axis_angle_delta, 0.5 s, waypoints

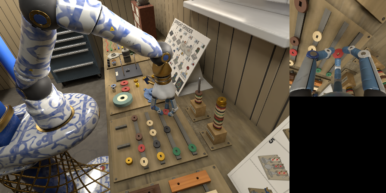R 517 -104 51, 0 0 -100, 100 2 0, 25, tips 0 -18 146, 19 11 146, -19 11 146. Base. Camera 393 -598 532, 8 79 -61, 97 -21 -14

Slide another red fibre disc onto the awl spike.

position: 6.6 0.4 10.3; rotation: 0.10 0.09 -0.99 0.5; gripper: 1.1; thumb: 0.0 0.9 -0.4; index: -1.1 -0.7 -0.5; middle: 1.0 -0.6 -0.5
base: 0.0 0.0 0.0
